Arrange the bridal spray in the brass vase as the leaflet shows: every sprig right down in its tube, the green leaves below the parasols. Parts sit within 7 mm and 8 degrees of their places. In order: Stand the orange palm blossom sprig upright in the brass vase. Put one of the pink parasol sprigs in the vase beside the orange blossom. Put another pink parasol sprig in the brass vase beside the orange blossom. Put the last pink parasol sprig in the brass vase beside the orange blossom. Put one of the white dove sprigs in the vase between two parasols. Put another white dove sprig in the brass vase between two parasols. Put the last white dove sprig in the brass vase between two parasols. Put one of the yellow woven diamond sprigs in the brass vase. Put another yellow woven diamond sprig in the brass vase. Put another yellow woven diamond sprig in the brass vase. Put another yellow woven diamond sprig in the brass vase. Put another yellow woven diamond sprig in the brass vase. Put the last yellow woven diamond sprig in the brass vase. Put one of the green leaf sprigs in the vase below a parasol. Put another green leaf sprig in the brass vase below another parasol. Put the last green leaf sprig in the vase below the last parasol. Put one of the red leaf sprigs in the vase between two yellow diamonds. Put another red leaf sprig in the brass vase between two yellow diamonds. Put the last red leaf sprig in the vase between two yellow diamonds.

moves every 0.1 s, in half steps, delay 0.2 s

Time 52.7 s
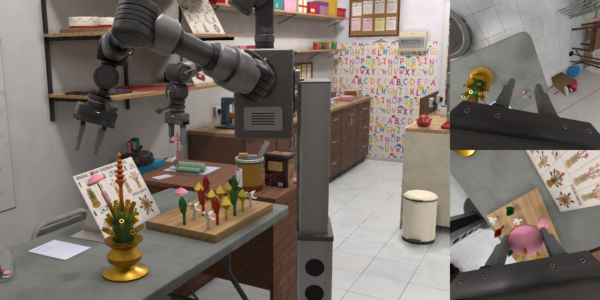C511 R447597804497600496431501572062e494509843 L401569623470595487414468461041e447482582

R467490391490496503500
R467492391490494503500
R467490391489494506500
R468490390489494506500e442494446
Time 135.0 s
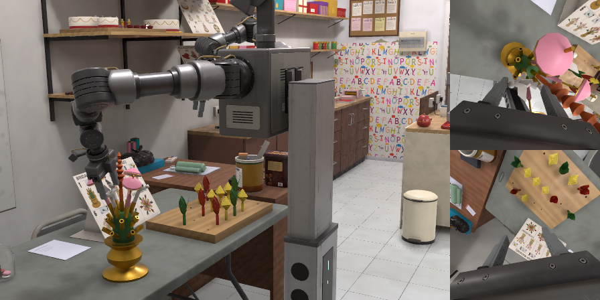C511 R469568833483594528532532411068e531478836 L404611675514592536534462586068e416523597

L461432483495494497500
L443444489492488496500
L432464498489486496493
L434478504489486496494
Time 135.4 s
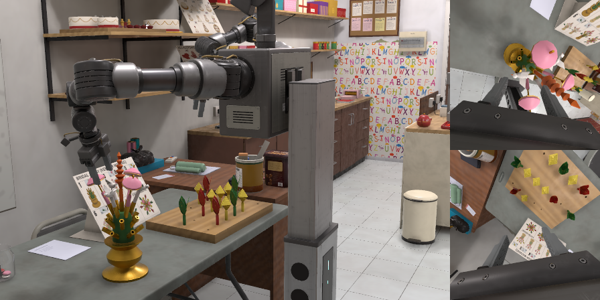C511 R469568833483594528532532411068e531478836 L400597670514593535532463587067e418517593

L446486502489488499500e480476542
L465490497490492500500
L485494497496496501500
hold
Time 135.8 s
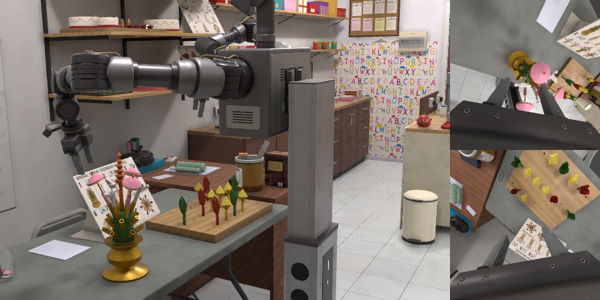C511 R469568833483594528532532411068e532478836 L387591670514595529522468592059e413512601

hold
hold
hold
B500500497
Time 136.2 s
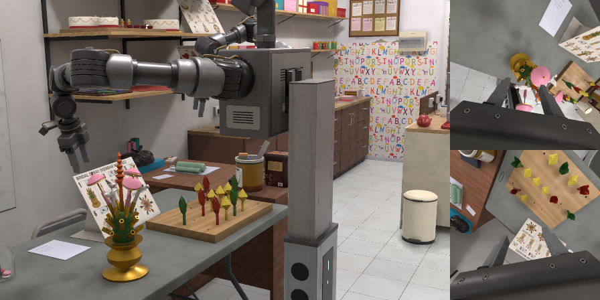C511 R469568833483594528532532411068e532478836 L385590670513595528521470593059e413511603

B500500490
B500500481
B500500473
R502500503 L501500504 B500500466
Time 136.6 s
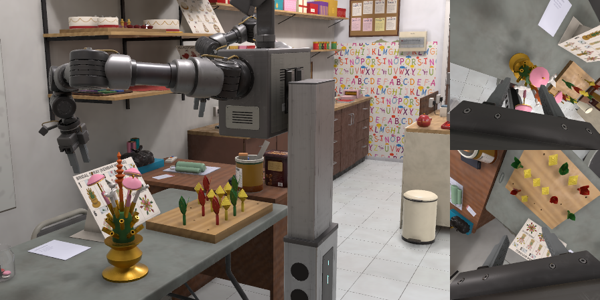C511 R471568833483594528531532411068e533478837 L384590672513595527522470593059e412511605

B500500459
R502500503 B500500453
R504500502 L501498502 B500500447
B500500440
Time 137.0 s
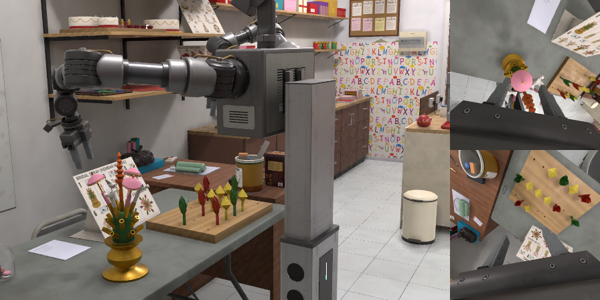C511 R486568840486594530522532408068e548478837 L383591688516595526531470590059e404511619

B500500435
B500500431
L502500503 B500500427
B500500424
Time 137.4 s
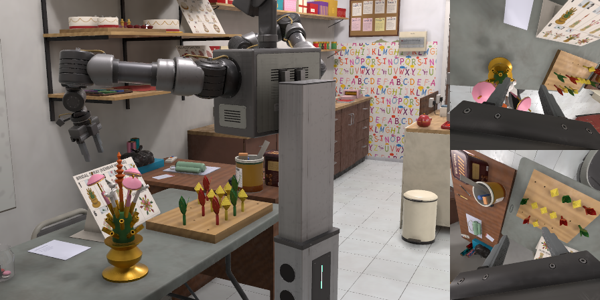C511 R513568849492594532505532406068e574478834 L385590717520595523546470583059e393511645

B500500422
R502500499 B500500419
B500500418
B500500418
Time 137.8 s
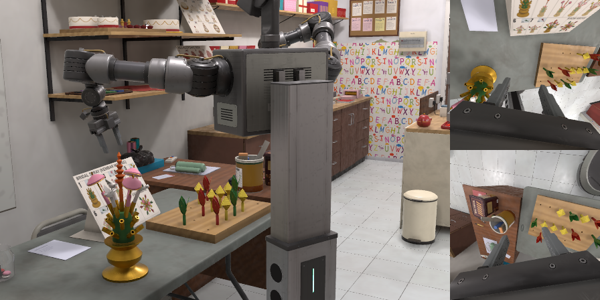C511 R550568852499594533483532407068e606478824 L395591754525595517565470570059e386511682

B500500419
B500500421
B500500423
B500500424
